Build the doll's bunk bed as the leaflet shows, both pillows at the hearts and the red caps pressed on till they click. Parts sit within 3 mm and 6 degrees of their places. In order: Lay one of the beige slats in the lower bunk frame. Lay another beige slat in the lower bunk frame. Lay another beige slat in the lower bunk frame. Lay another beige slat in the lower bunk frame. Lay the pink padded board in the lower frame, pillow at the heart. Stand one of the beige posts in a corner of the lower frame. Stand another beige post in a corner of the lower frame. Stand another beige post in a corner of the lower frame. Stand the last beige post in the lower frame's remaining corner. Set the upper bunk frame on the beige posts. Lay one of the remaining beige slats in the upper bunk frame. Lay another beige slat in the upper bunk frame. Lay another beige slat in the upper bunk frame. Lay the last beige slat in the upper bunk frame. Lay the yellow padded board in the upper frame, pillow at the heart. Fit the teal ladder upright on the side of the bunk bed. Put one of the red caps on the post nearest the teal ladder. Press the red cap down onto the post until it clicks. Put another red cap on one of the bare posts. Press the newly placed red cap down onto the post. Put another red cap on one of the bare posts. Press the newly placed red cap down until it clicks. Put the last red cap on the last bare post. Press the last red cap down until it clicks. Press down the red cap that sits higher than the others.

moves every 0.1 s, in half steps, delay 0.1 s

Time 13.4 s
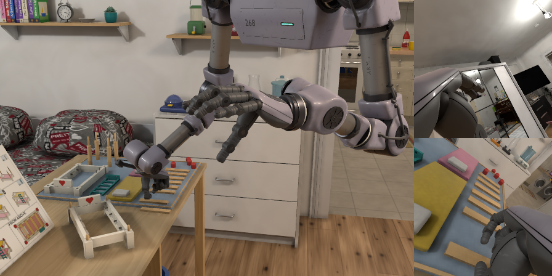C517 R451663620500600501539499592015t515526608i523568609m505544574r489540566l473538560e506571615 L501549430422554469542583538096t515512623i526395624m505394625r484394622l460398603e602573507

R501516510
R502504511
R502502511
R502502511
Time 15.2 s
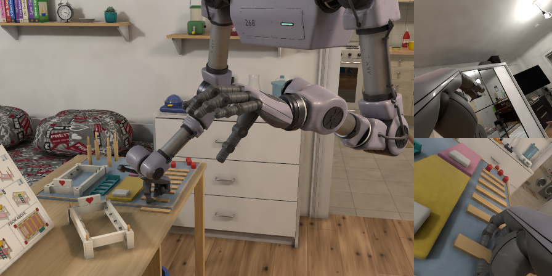C517 R452667624500600501539499592008t515530609i522562610m505544574r489540566l473538560e505570615 L501549430422554469542583538096t515512623i526395624m505394625r484394622l460398603e602573507

Rt501502499i500498498m500500497r500500497l500500497
Rt501505498i500496498m500500497
Rm500500497r500500497
Rt500504499m500500497r500500497l500500498
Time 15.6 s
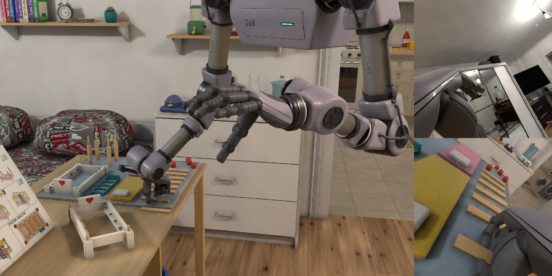C517 R452668624500600501539499592007t516530608i522561609m505544571r489540563l473538557e505571615 L501549430422554469542583538096t515512623i526395624m505394625r484394622l460398603e602573507

Rm500500497l500500498
Ri500496499m500500497r500500497l500500498
R500494500m500500497l500500498
R500486500
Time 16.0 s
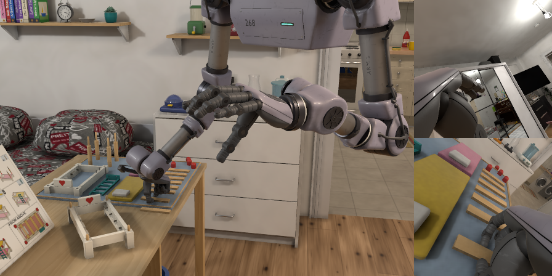C517 R452668624500600501539499592007t515530608i522560609m505544568r489540560l473538555e505571615 L501549430422554469542583538096t515512623i526395624m505394625r484394622l460398603e602573507

R499474497500498500500t501504499m500501498r500501498l500501498
R498464492
R490460472497492498500
R476464443491484496500
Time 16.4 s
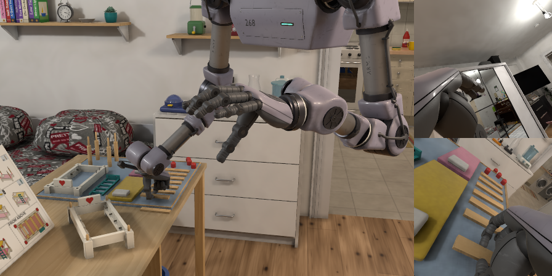C517 R452662622500600501538499593007t515530608i522560609m505545565r488541558l473539553e507569618 L501549430422554469542583538096t515512623i526395624m505394625r484394622l460398603e602573507

R468468418487478494500
R466470407487476491500
R463470403487474491500
R462470405486474493500
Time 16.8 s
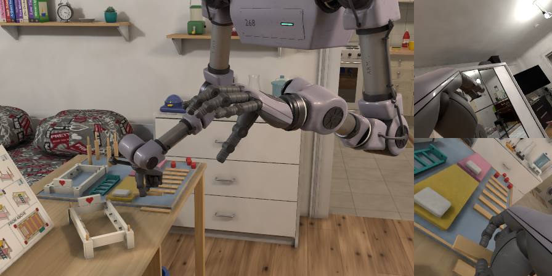C517 R446655605506600493522506597007t515530608i522560609m505545565r488541558l473539553e506572611 L501549430422554469542583538096t515512623i526395624m505394625r484394622l460398603e602573507

R462472405486474493500
R463476403486474493500
R462484402486474493500
R462494402486474493500
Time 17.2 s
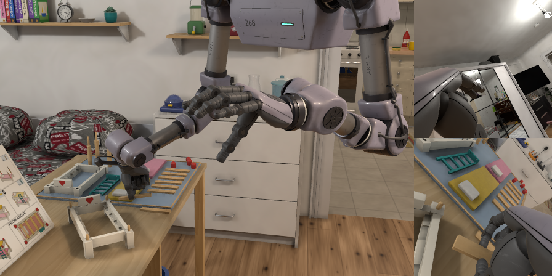C517 R438649585513598484504515599007t515530608i522560609m505545565r488541558l473539553e501574598 L501549430422554469542583538096t515512623i526395624m505394625r484394622l460398603e602573507

R460500401486474493500
R463506403486476493500
R464510406486476493500
R466514410487476494500
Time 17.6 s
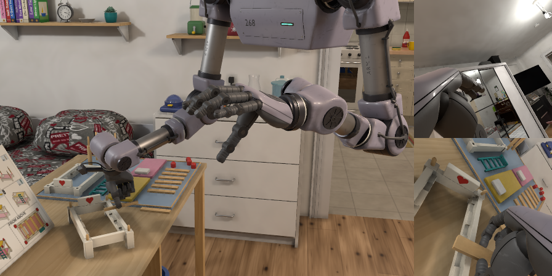C517 R432649567521595479490524597007t515530608i522560609m505545565r488541558l473539553e496574587 L501549430422554469542583538096t515512623i526395624m505394625r484394622l460398603e602573507

R470514422489480495500
R476512438491484496500
R484506463494490498500
R494502484
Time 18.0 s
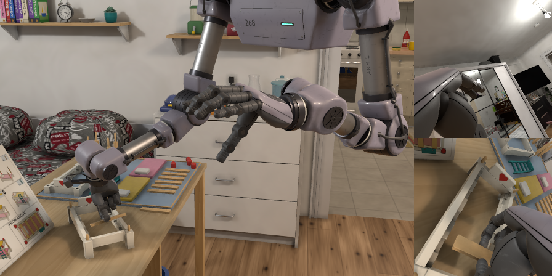C517 R426652550529592475477532592007t515530608i522560609m505545565r488541558l473539553e488571574 L501549430422554469542583538096t515512623i526395624m505394625r484394622l460398603e602573507

hold
R500500500
hold
hold
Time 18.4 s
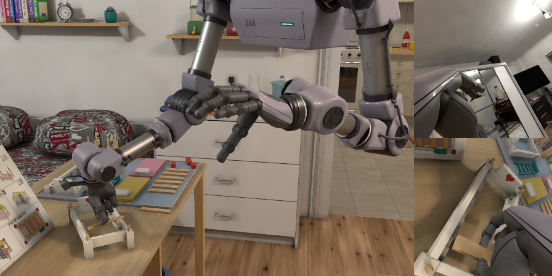C517 R425652548529592474475533591007t515530608i522560609m505545565r488541558l473539553e487570572 L501549430422554469542583538096t515512623i526395624m505394625r484394622l460398603e602573507

R497510501501502498500
R496516499505502496500
R494516498
R495514497503502499500
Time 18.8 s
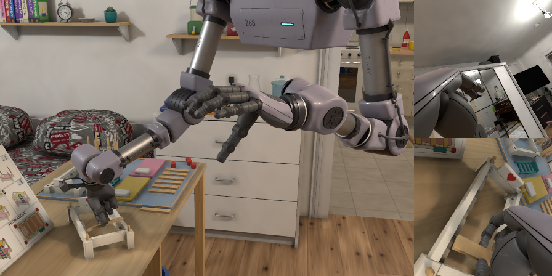C517 R425654548531592476477532592007t515530608i522560609m505545565r488541558l473539553e484569569 L501549430422554469542583538096t515512623i526395624m505394625r484394622l460398603e602573507

R498512499
R497510498
R499510497497500508500
R501510498493500514500
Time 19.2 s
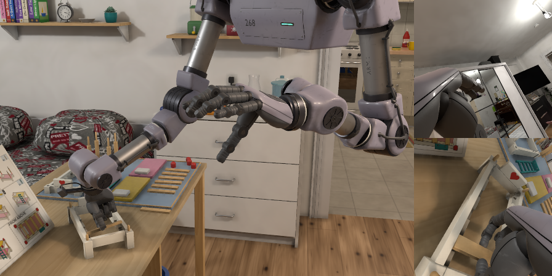C517 R424657548530592476477531592007t515530608i522560609m505545565r488541558l473539553e483569568 L501549430422554469542583538096t515512623i526395624m505394625r484394622l460398603e602573507

R506512502489500519500
R505510503489500519500
R502506504494500513500
R499504504
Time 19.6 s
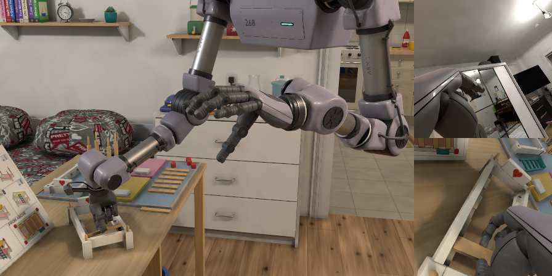C517 R424659548520594471474534590007t515530608i522560609m505545565r488541558l473539553e489571572 L501549430422554469542583538096t515512623i526395624m505394625r484394622l460398603e602573507

R498502503501500503500
hold
R502502501502500501500
hold
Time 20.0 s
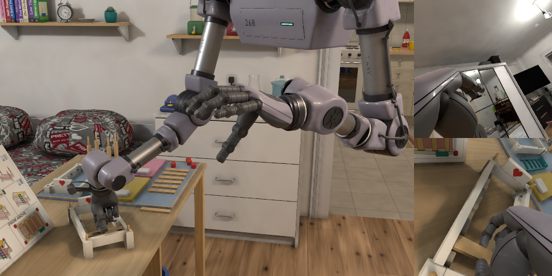C517 R424659548517594470473534590007t515530608i522560609m505545565r488541558l473539553e490572573 L501549430422554469542583538096t515512623i526395624m505394625r484394622l460398603e602573507

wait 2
Rt501502499i500498499r500501500
Rt500501500i500499500r500499500
Rt500499500i500501500r500499500
Rr500499500
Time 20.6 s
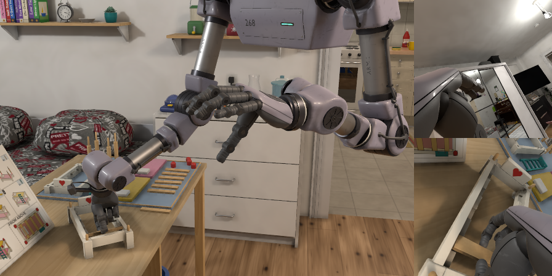C517 R424659548517594471473533590009t515529608i522561610m505545565r488541558l473539553e490572573 L501549430422554469542583538096t515512623i526395624m505394625r484394622l460398603e602573507

Rt500499500i500501500r500501500
Rt500499500i500502500r500501500
Rt500496500i500504500
Ri500503500
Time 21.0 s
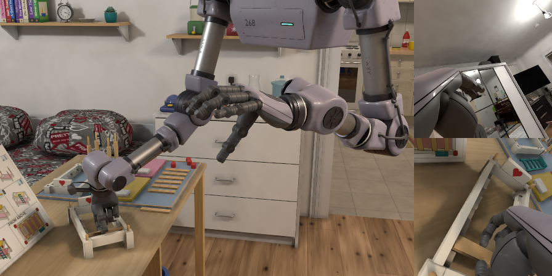C517 R424659548517594471473533590011t515528608i522562610m505545565r488541557l473539553e490572573 L501549430422554469542583538096t515512623i526395624m505394625r484394622l460398603e602573507

Rt500498500i500503500m500500502r500499502l500500501
Rt500501500m500499505r500499505l500499504
Rt501502500m500500506r500499506l500499505
Rm500500505r500500505l500499505
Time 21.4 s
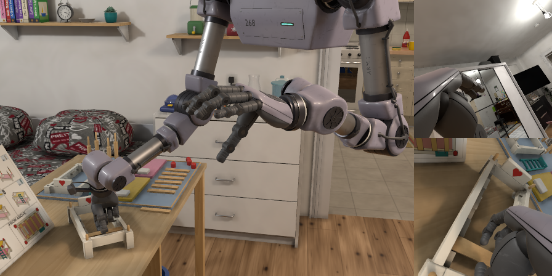C517 R424659548517594471473533590014t515526608i523566610m505544569r489540562l473538556e490572573 L501549430422554469542583538096t515512623i526395624m505394625r484394622l460398603e602573507

Rm500500504r500500504
Rm500499503l500500502
hold
R500490500
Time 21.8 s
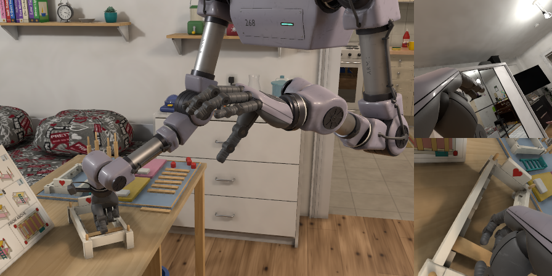C517 R424659548517594471473533590013t516527608i523566610m505543574r489540566l473538559e490572573 L501549430422554469542583538096t515512623i526395624m505394625r484394622l460398603e602573507

R500470500
R507456519503504499500
R517456550504510501500
R529468579509516501500
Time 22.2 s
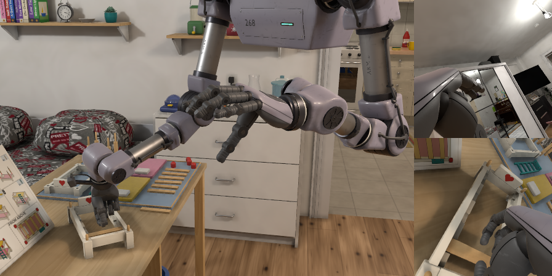C517 R425652552516595472475532592013t516527608i523566610m505543574r489540566l473538559e494573578 L501549430422554469542583538096t515512623i526395624m505394625r484394622l460398603e602573507

R537480597512520501500
R537490599512522501500
R536496601511522502500
R538500602512522501500
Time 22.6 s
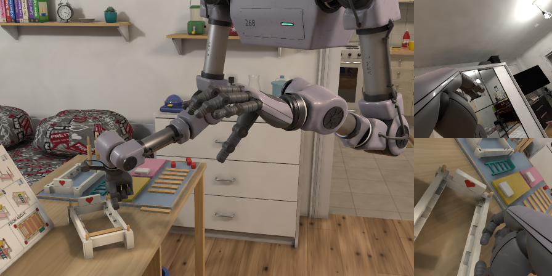C517 R432649573510597477489524596013t516527608i523566610m505543574r489540566l473538559e502574594 L501549430422554469542583538096t515512623i526395624m505394625r484394622l460398603e603573507

R538502602512522501500
R536506601512522501500
R536510598512520501500
R533512594512520501500
